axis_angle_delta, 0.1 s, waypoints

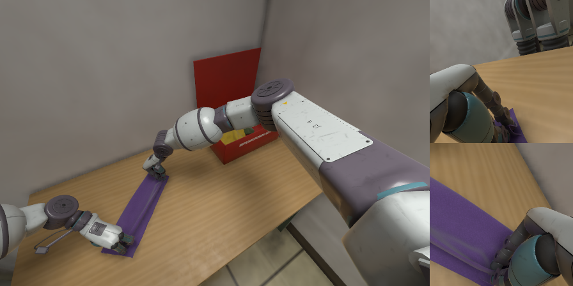R 637 151 825, -9 -19 -98, 43 88 -21, 0, tips 23 46 154, 32 63 155, 6 59 152. L 348 284 825, -8 -19 -98, 39 90 -21, 0, tips 19 -47 153, 34 -60 154, 4 -60 154. Base. Head -12 45. Camera 115 -17 1546, 69 -15 -71, -21 -98 0

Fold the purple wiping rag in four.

right position: 0.0 0.0 0.0; rotation: 0.56 -0.77 0.30 0.8; thumb: 0.3 3.2 -1.3; index: -0.4 -2.2 -1.0; middle: 0.1 -0.4 -0.3
left position: 0.0 0.1 -0.1; rotation: 0.75 -0.49 0.44 0.8; thumb: 0.5 -3.1 -1.3; index: -0.5 1.6 -0.8; middle: 0.2 0.9 -0.5
base: 0.0 0.0 0.0
